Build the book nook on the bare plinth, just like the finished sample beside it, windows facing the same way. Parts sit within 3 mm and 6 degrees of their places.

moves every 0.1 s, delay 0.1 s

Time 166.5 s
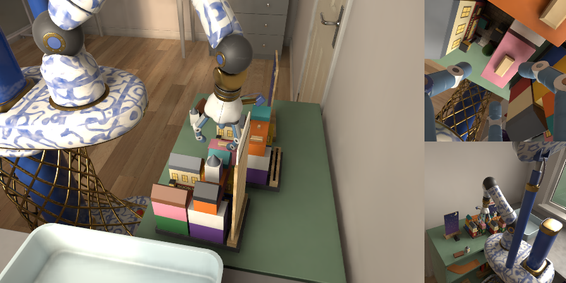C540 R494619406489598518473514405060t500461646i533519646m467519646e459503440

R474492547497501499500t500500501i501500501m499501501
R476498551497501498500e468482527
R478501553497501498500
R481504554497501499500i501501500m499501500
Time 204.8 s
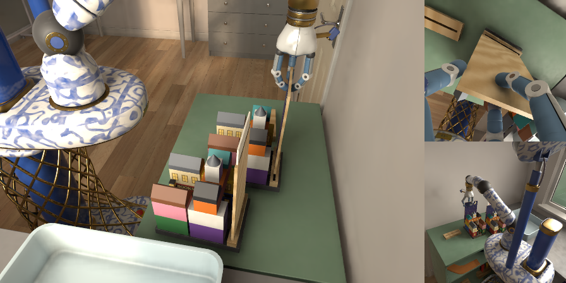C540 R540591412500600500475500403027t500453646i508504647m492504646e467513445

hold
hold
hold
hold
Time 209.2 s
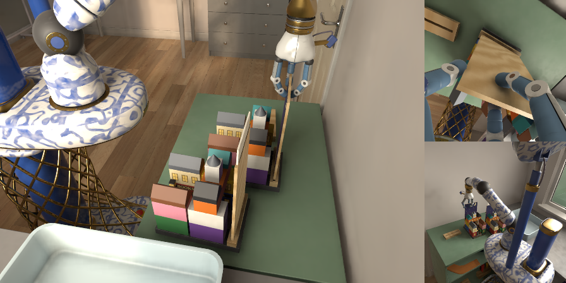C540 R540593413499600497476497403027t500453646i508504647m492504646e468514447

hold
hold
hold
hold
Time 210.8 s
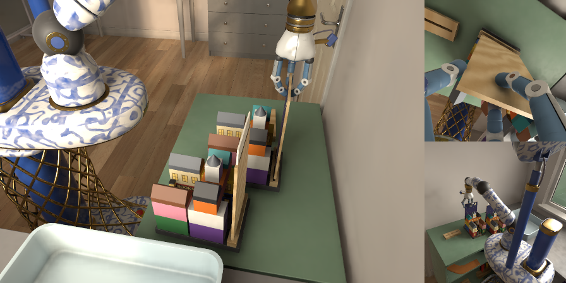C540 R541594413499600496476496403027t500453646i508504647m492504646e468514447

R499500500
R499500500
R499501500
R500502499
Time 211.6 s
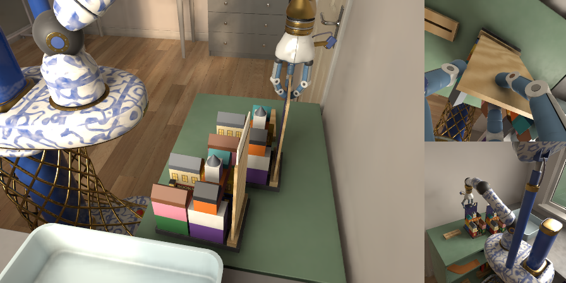C540 R540595413499600496476496403027t500453646i508504647m492504646e468514447

R500502499501500500500
R500505499
R499506500
R499507501
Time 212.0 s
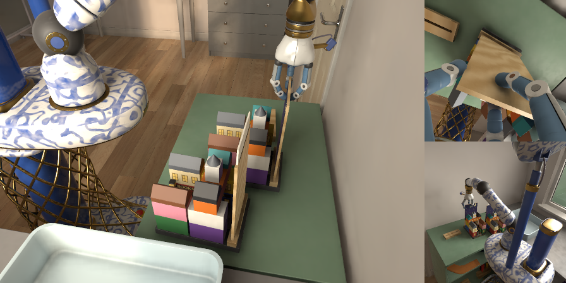C540 R540597413499600497476497403027t500453646i508504647m492504646e468515447

R499507500
R499506500
R500503500500500499500
hold
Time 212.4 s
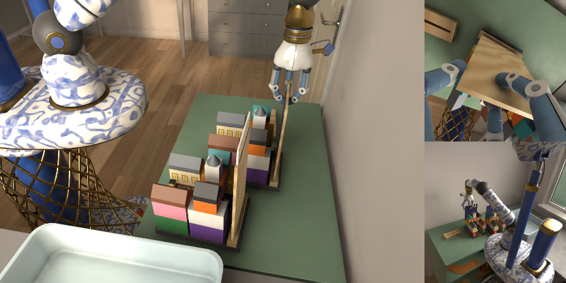C540 R540599413500600497476497403027t500453646i508504647m492504646e468515447

hold
hold
Rt500487500i507504500m493504500
Rt500481499
Rt500479498i507504499m493504499
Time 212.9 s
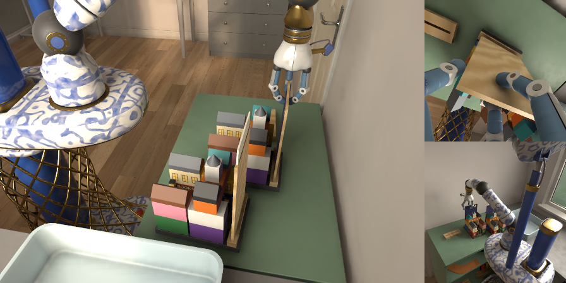C540 R540599413500600497476497403040t500443646i512506646m489506646e468515447

Rt500497500i505503500m495503500
Rt500507501i501501500m499501500
Rt500510502i498500501m501500501
hold
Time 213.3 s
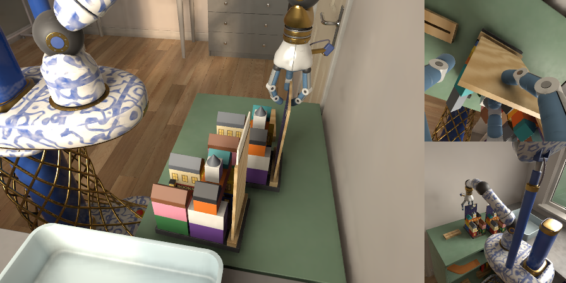C540 R540599413500600497476497403045t500443646i515508647m485508646e468515447

hold
Rm501500500
hold
hold
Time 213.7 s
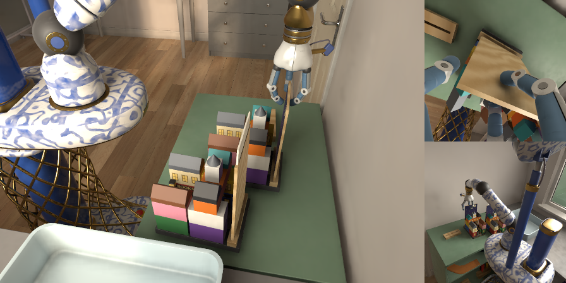C540 R540599413500600497476497403042t500444647i514508647m486508646e468515447

hold
hold
hold
hold
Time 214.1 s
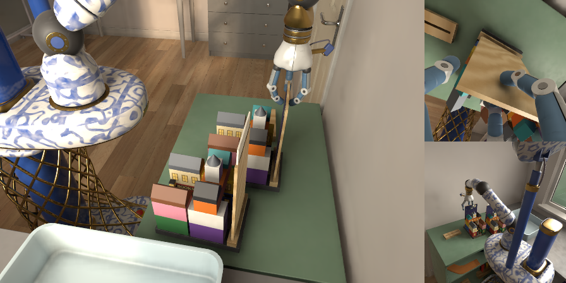C540 R540599413500600497476497403042t500444647i514508647m486508646e468515447

hold
hold
hold
hold
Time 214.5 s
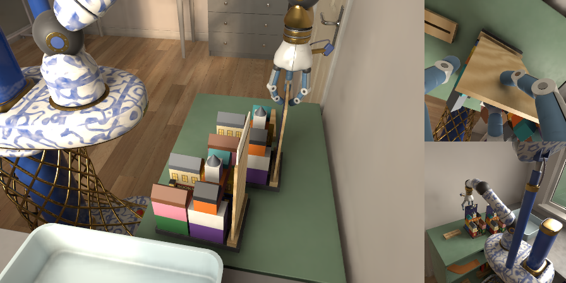C540 R540599413500600497476497403042t500444647i514508647m486508646e468515447

hold
hold
hold
hold
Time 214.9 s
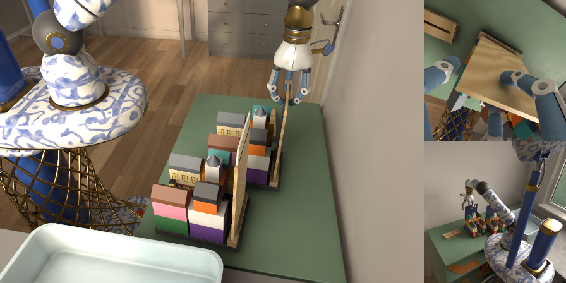C540 R540599413500600497476497403042t500444647i514508647m486508646e468515447

hold
hold
hold
hold
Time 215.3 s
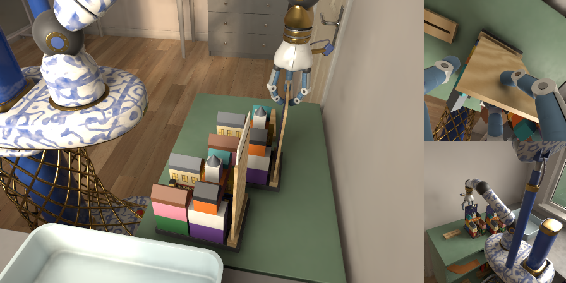C540 R540599413500600497476497403042t500444647i514508647m486508646e468515447

hold
hold
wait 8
R500498500
R500496500
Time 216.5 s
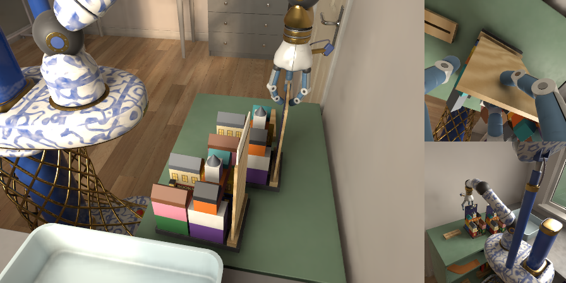C540 R540599413500600497476497403042t500444647i514508647m486508646e468515447

R500493500
R500490500
R500487500
R500486500
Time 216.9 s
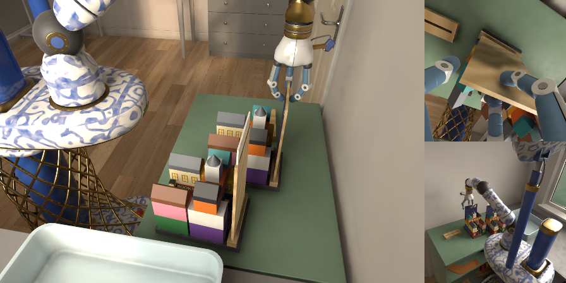C540 R540594413500600497476497403042t500444647i514508647m486508646e467514447

R500485500
R500486500
R499489500
R500492500
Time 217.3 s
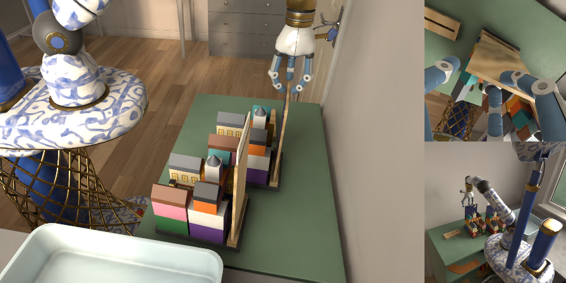C540 R540589413500600497476497403042t500444647i514508647m486508646e466512446

R500495500
hold
hold
hold
R500496500t500515500i522513500m478513500
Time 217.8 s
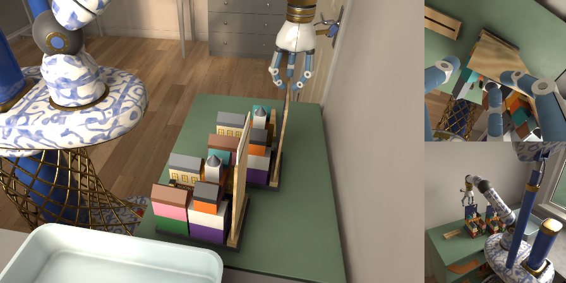C540 R540588413500600497476497403043t500445647i514508647m486508647e466512446

R498492500499500500500t500509500i527516500m473516500
R491487501t500500499i528516500m472516500
R483483502t500488499i522512499m479512499
R473483503t500484500i518510499m482510499
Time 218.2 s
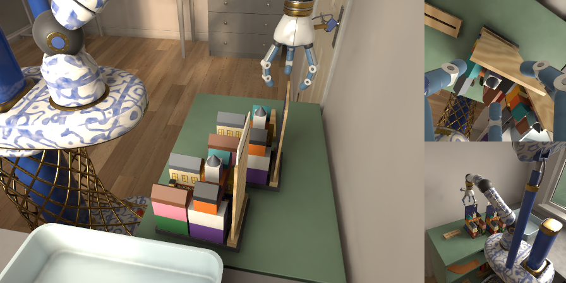C540 R535582413501600496476497403091t500445646i546526647m454526647e462507447

R465486504t500483500i517510499m483510499
R460490505t500486501i516510500m483510500e468475509
R458493505t500482500i516509500m484509500
R458496505t500489501i512507500m488507500
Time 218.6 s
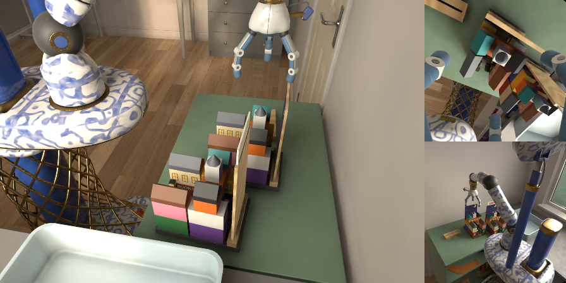C540 R520579415501600496476497403132t500426647i564537647m435537647e448496451

R458498504t500493500
R458500504t500495499
R459502504t500498499
R462505504
